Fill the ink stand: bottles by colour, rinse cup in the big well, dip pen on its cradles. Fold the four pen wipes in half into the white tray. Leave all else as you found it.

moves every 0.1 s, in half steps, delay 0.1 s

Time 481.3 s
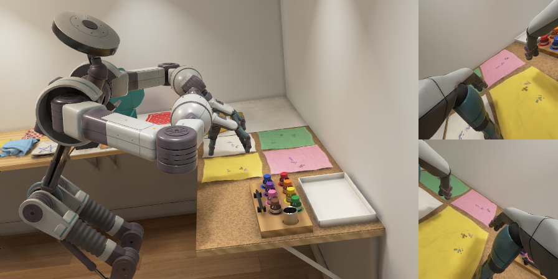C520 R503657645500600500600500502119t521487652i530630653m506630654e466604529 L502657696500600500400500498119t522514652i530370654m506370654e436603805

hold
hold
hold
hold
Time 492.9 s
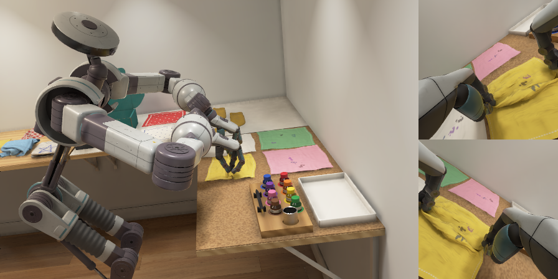C520 R502676643500600500600500496000t520546652i531559654m506570653e463617529 L504676695500600500400500504000t520450652i535439654m506433652e434613804

Rt501504501i500504501
Rt501505500m500496500 L502500501
R500500500t501505500m500495500 L500500500
Rt501510497i500496498m500497499
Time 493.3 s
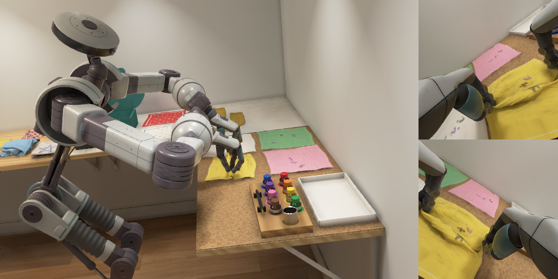C520 R502675643500600500600500496000t521547654i530562655m506568654e463616529 L504676695500600500400500504000t520449652i535439654m506433652e434613804

Rt501509497i500501500m500499499
Rt501501500i500507502m500498497
Rt500481503i498532505m501488482
Rt498457502i497548503m502484459
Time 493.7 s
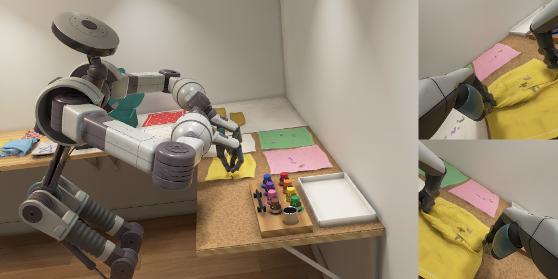C520 R502675643500600500600500496000t520548654i530564655m506564652e463616529 L504676695500600500400500504000t520449652i535439654m506433652e434613804

Rt501450500i495554499m502491448
Rt502461498i494543494m501501459
Rt503477497i495527494
Rt500485497i496515496
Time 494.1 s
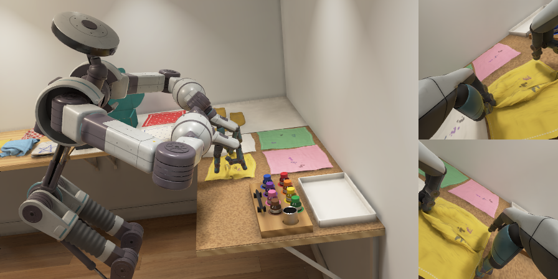C520 R502675643500600500600500496068t521497655i524619656m508553596e463616529 L504676695500600500400500504000t520449652i535439654m506433652e434613804

hold
hold
R499502502t500504501i500493502
R499504502t500509501i500489502
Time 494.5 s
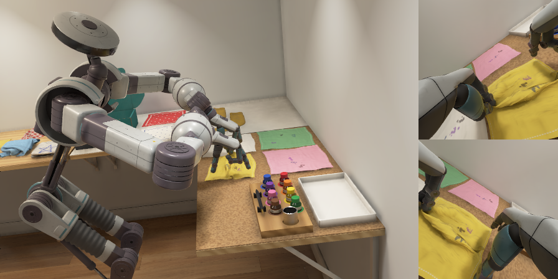C520 R502675643500600500600500496084t521487652i521629653m508554593e463616529 L504676695500600500400500504000t520449652i535439654m506433652e434613804

R498506504t500512501i500486502
R498506504t500511500i500488500
R498506504t500511500i500489500
R498504504500502500500t500511500i500490500
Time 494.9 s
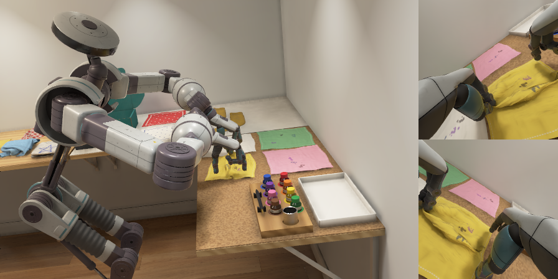C520 R502676643500600500600500496062t522500653i522612655m508554593e463617529 L504676695500600500400500504000t520449652i535439654m506433652e434613804

R497504503t500511500i500490500
R497506503t500511500i500489500
R498506504t500510500i500489500
R498506504t500510500i500489500
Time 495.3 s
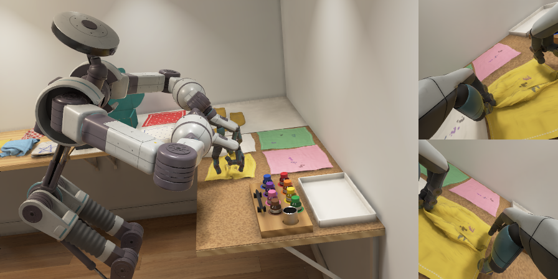C520 R502677644500600500600500495043t521513653i522599655m508554593e463618530 L504676695500600500400500504000t520449652i535439654m506433652e434613804

R498506504t500509500i500495500
R498506504t500509500i500495500
R498506504t500503499i501492499m500500499
R497506503500502500500t500498500i500498500
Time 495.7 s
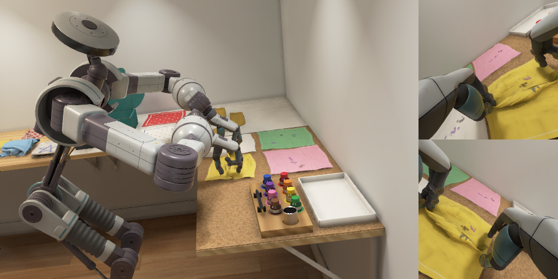C520 R501678645500600500600500495028t521524653i522591655m508554593e464619531 L504676695500600500400500504000t520449652i535439654m506433652e434613804

R497506501t499500500i500499500
R499506502t500502500i500498500
R498506504t501512498i502489498m500500497
R498506504t501502500i500501500m500500501
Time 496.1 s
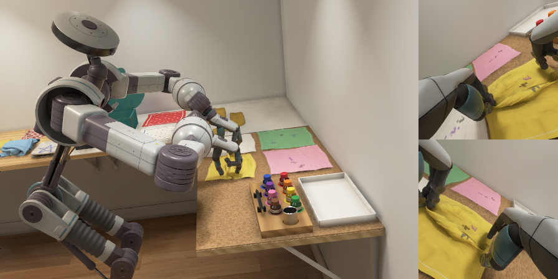C520 R501679645500600500600500495027t521524653i522589655m508554592e464620531 L504676695500600500400500504000t520449652i535439654m506433652e434613804

R498504504
R499504502t499496501
hold
hold
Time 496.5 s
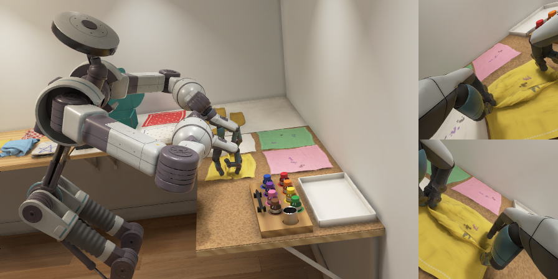C520 R501680646500600500600500494024t522527653i522589655m508554593e464620532 L504676695500600500400500504000t520449652i535439654m506433652e434613804

R499500502
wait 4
R501504498
R500506500
R500506500
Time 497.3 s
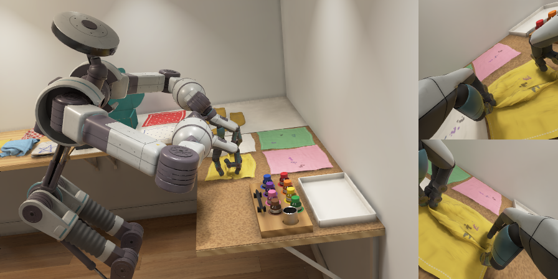C520 R500681646500600500600500495025t521526653i522589655m508554593e464621532 L504676695500600500400500504000t520449652i535439654m506433652e434613804

R500504500
R500506500
R500506500
R500506500
